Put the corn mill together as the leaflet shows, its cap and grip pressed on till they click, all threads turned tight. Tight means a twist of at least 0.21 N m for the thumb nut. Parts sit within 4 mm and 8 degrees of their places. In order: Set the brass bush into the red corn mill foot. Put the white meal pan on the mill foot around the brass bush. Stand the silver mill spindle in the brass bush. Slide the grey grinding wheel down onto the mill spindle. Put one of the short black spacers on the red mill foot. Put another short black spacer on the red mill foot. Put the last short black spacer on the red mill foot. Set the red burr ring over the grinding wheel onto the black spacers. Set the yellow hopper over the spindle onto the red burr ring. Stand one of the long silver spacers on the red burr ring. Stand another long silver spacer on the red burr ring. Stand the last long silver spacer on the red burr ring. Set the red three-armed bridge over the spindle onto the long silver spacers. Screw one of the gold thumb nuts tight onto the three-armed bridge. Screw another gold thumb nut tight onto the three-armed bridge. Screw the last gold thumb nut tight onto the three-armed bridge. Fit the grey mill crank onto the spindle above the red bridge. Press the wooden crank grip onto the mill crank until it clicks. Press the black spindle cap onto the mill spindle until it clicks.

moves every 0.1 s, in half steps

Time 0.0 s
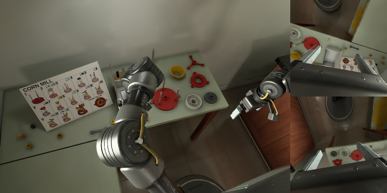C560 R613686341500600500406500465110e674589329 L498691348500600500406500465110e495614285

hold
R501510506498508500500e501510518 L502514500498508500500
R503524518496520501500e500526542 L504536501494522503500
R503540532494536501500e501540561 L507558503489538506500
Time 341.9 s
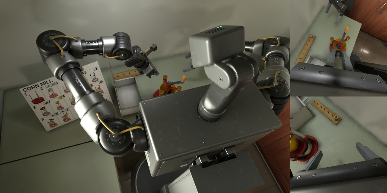C560 R574751458440579515524500597108e659666412 L526702404549584524545500410021e433629374

L601570525488528530500e663498587
L578580519490522526500
L557586514493516521500
L533584507496510515500
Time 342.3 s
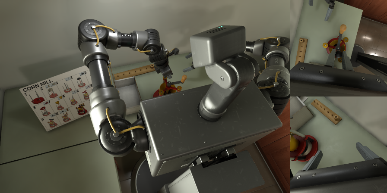C560 R575751458440579515524500597108e659666412 L541715408537592512531500405021e461631388

L517572504497506509500
L506544501
hold
hold
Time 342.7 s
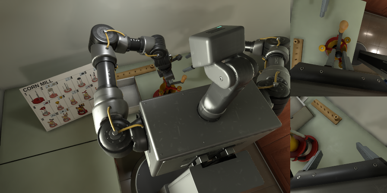C560 R574751458440579515524500597108e659666412 L545727409533594509527500404021e467637390

hold
hold
L498500500
hold
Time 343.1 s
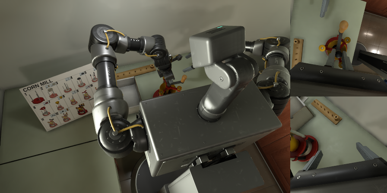C560 R575751458440579515524500597108e659666412 L545727409533594509527500404021e467637390

hold
hold
L500508500
L500516500
L500518500
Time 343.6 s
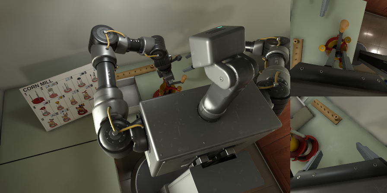C560 R575751458440579515524500597108e659666412 L545728409533594509527500404021e467638390

L500512500
L500506500
L500504500
L500510498
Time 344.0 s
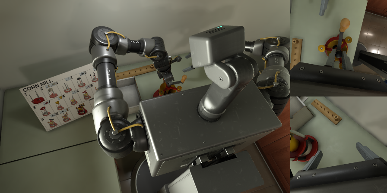C560 R574751458440579515524500597108e659666412 L545730409533594509527500404021e467640390

L500516498
L500518500
L500514500
L500512500
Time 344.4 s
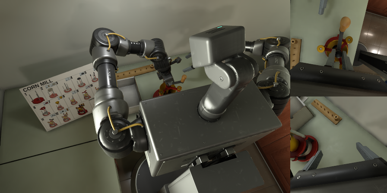C560 R575751458440579515524500597108e659666412 L545732409533594509527500404021e467642390

L500516498
L498518500500500500500
L498520500
L496522501
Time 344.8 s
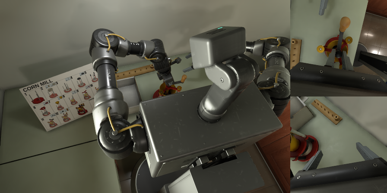C560 R575750457440579515524500597108e659666412 L545732409534594510528500404021e467642390

hold
hold
hold
L498510498
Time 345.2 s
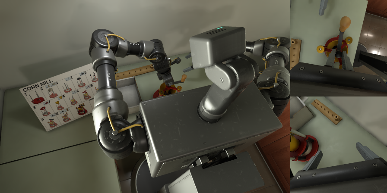C560 R575750457440579515524500597108e659666412 L545732409534593510528500404021e466643390

L496502501
hold
L498500500
hold
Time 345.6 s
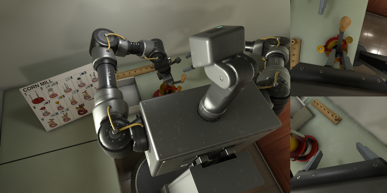C560 R575751458440579515524500597108e659666412 L545732409534594509527500404021e467642390

hold
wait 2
L498498500500502500500
L496498499502504498500
L494496499501504496500
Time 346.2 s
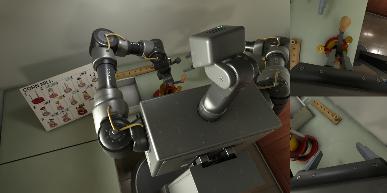C560 R575751458440579515524500597108e659666412 L545732409534594509526500404021e466642390

L494496499501504494500
hold
L496496499502502498500
hold
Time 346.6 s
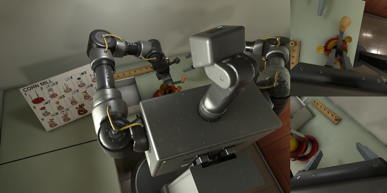C560 R575751458440579515524500597108e659666412 L545732409537593509524500403021e464643390

hold
L494498499
L494500499502500500510
L494500499502500500508
hold
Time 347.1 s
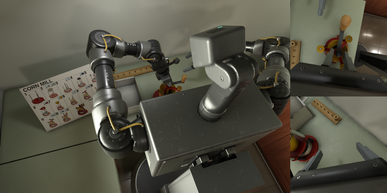C560 R575751458440579515524500597108e659666412 L544733409537592510524501403031e463643389

hold
L500496500
L495474497
L487448492
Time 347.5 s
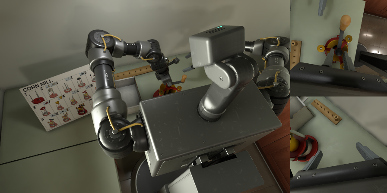C560 R574751458440579515524500597108e659666412 L544731409537592510524501403029e462642389

L477436483
L470438472
L460450460
L454460452e448462477
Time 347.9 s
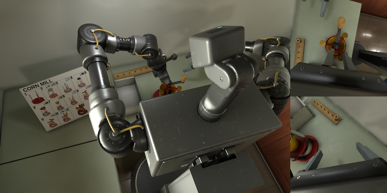C560 R574751458440579515524500597108e659666412 L538719404537592510524501403029e456634387

L451466445e450464475
L451466443
L456460446
L465456455498500500500
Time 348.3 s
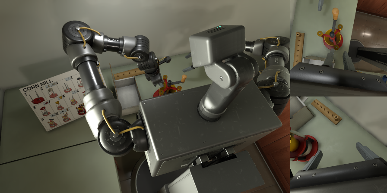C560 R574751458440579515524500597108e659666412 L529713394537592510524501403029e446627382

L475456469
L483462480
L492474489
hold
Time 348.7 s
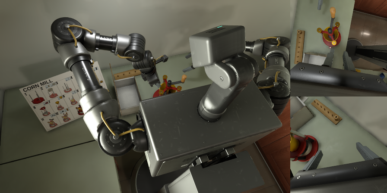C560 R574751458440579515524500597108e659666412 L525705389537592510524500403029e441621378

hold
hold
hold
hold
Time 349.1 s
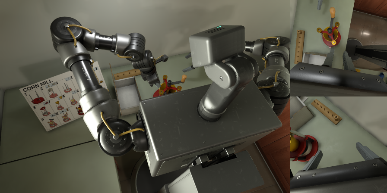C560 R574751458440579515524500597108e659666412 L525705389537592510524500403029e441620378

hold
hold
hold
hold
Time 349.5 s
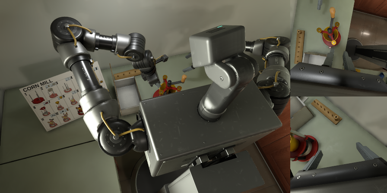C560 R574751458440579515524500597108e659666412 L525705389537592509524500403029e441621378

done
